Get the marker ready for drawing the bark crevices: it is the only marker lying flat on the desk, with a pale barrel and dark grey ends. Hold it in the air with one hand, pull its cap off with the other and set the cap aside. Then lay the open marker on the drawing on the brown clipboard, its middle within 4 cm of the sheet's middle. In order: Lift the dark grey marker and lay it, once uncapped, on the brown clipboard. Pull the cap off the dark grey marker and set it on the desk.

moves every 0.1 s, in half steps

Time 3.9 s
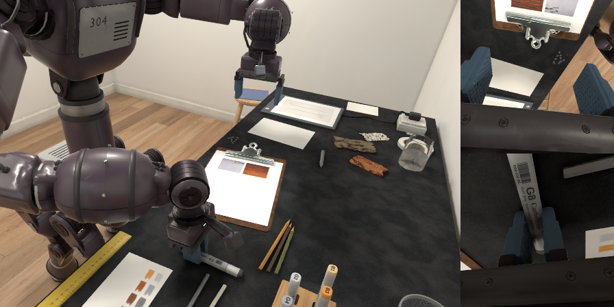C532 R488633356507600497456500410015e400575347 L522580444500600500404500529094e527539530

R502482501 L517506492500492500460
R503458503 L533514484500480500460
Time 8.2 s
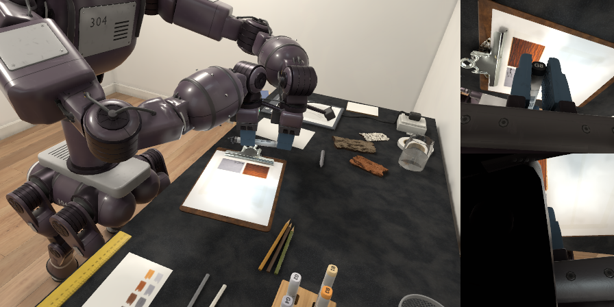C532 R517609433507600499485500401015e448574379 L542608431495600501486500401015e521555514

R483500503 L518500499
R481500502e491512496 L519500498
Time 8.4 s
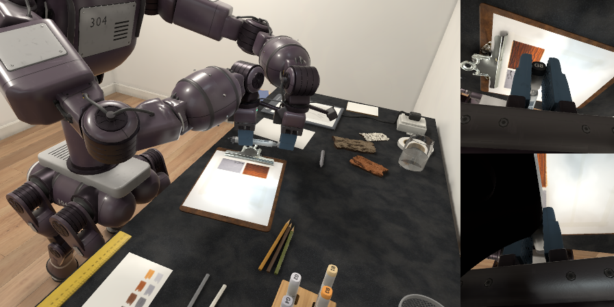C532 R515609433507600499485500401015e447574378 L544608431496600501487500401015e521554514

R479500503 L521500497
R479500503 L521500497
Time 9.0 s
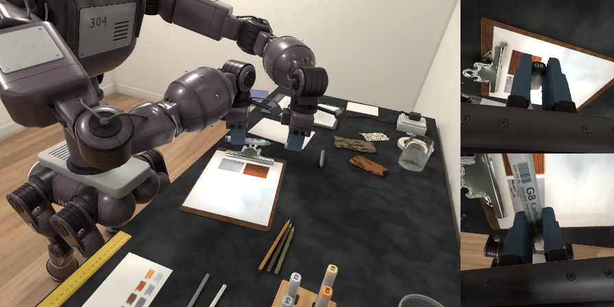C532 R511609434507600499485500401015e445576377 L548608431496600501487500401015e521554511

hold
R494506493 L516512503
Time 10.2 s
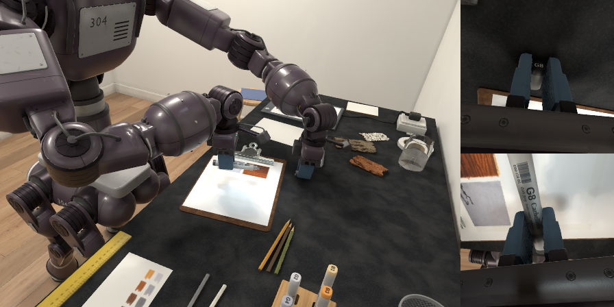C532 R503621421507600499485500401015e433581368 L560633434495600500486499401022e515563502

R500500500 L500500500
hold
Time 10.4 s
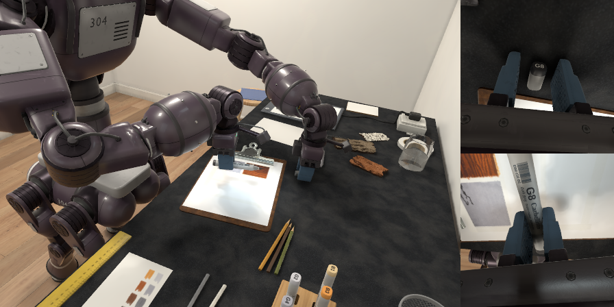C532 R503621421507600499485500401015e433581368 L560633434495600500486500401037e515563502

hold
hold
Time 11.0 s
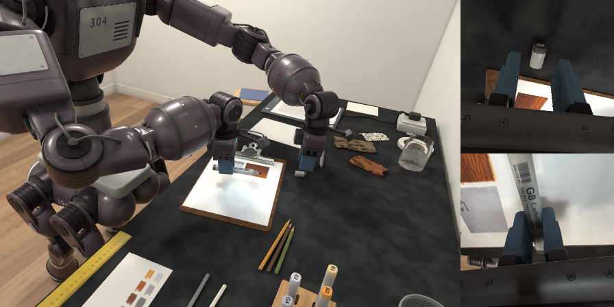C532 R503626421507600499485500401015e432582369 L560622435496600500487500401037e518560506

R500538500 L489396530
R500528500 L480406548
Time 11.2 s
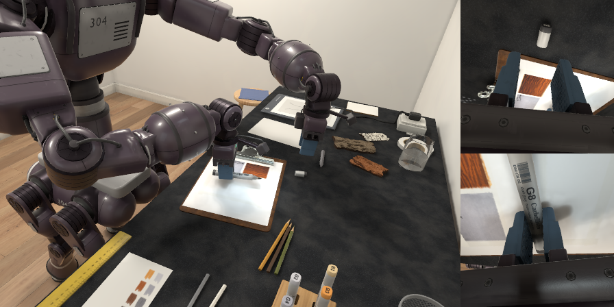C532 R503630421507600499485500401015e431583370 L558611438496600500486500401037e521555512

R500520500 L480432554
R500514500500500500525 L483458543
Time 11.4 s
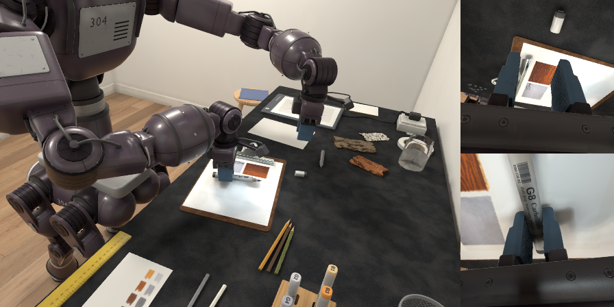C532 R503632421507600499485500401015e431584370 L556604443496600500486499401037e524551521

L489482524
R500502500
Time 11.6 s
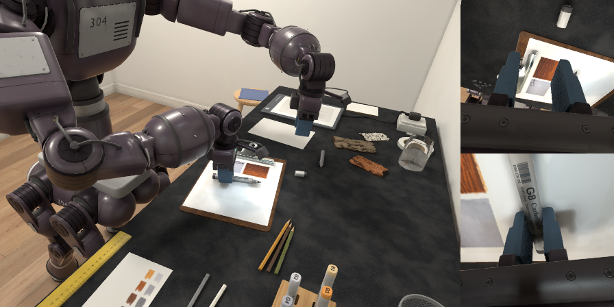C532 R503632421507600499486500401021e431585370 L555603445496600500487499401037e524551525

R500500500
hold
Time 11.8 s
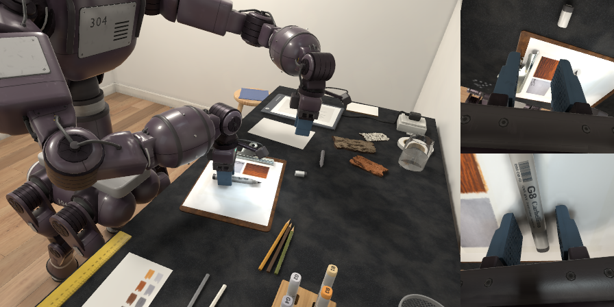C532 R503632421507600499486500401040e431585370 L555603445495600500487500401037e524551525

hold
hold
hold
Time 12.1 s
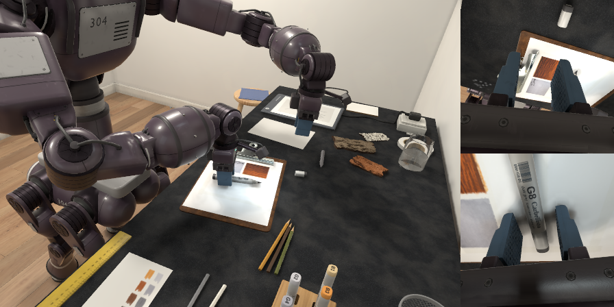C532 R503632421507600499486500401040e431585370 L555603445495600500487500401037e524551525

R500478500
R498452499e505486494
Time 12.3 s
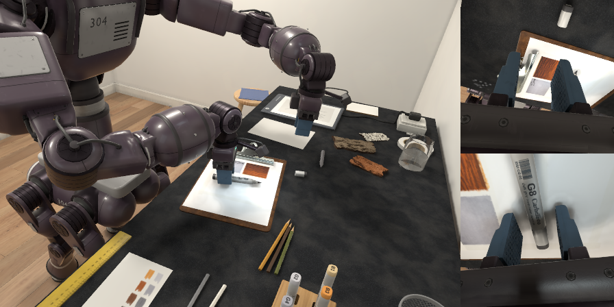C532 R503629421507600499485500401040e431584370 L556603445495600500487500401037e524551525

R494418499e508474486
R483398503e509466480
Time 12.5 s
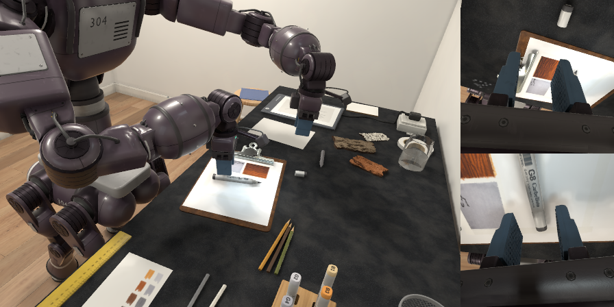C532 R502620421507600499485500401040e432582368 L555603445495600500486500401037e524550525

R463392505e504460471
R442404507e499446460
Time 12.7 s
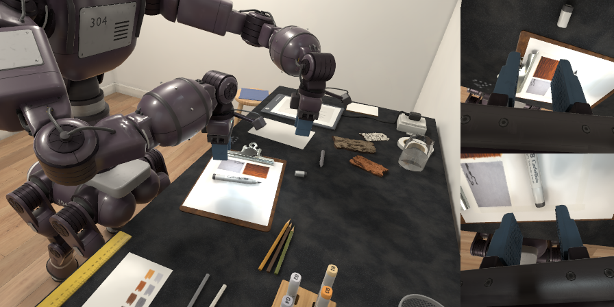C532 R498609422508600499485500401040e432578365 L556603445495600500486500401037e524550524

R439428508e493450462
R451454506e494458471
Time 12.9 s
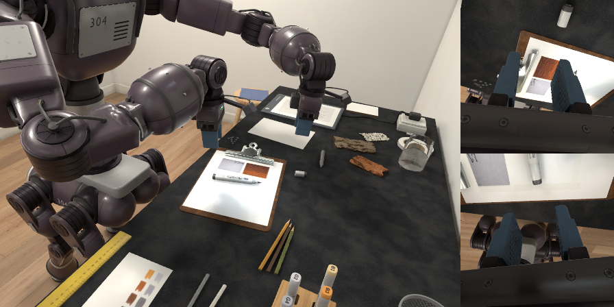C532 R492602423508600499485500401040e431572361 L555603445495600500487500401037e524550525

R472482505e496478485
R491494500
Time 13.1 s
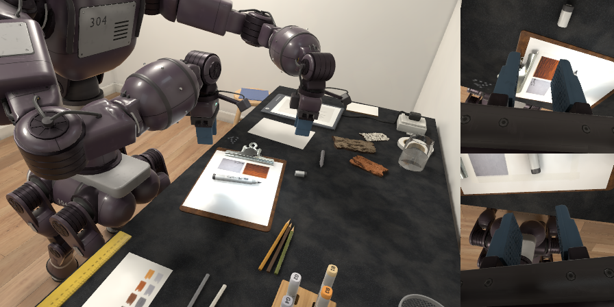C532 R490601423508600499485500401040e431569359 L555603445495600500487500401037e524550525

L500500500
hold
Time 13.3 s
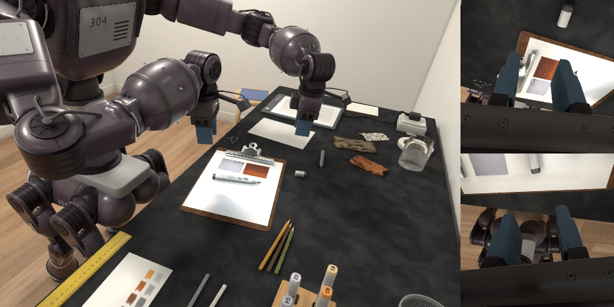C532 R490601423507600499485500401040e431569359 L555603445495600500486500401037e524551525

hold
hold
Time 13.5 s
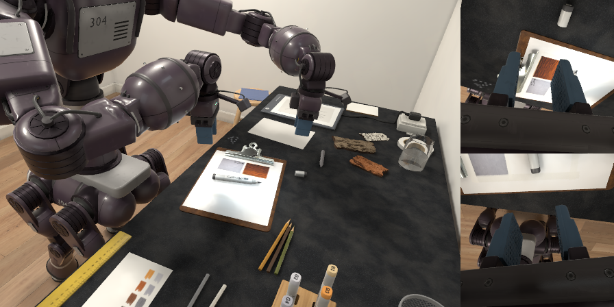C532 R490601423507600499485500401040e431569359 L555603445495600500486500401037e524550525

hold
hold
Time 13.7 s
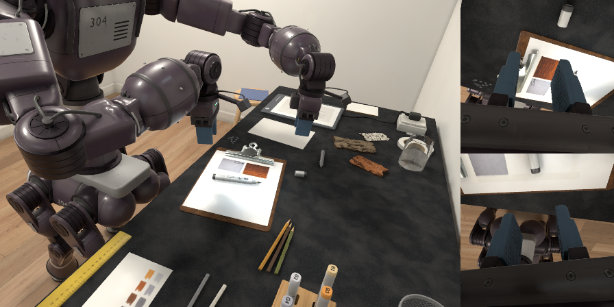C532 R490601423507600499485500401040e431569359 L555603445495600500487500401037e524550525

hold
hold
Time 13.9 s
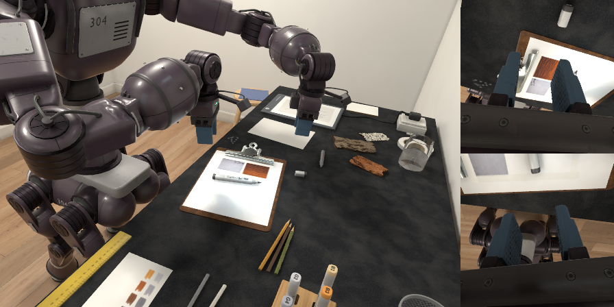C532 R490601423507600499485500401040e431569359 L555603445495600500487500401037e524550525

hold
hold
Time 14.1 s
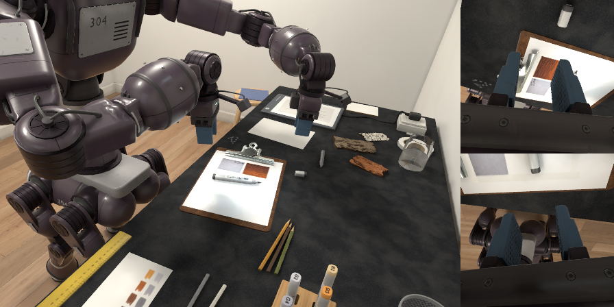C532 R490601423507600499485500401040e431569359 L555603445495600500487500401037e524550525

done
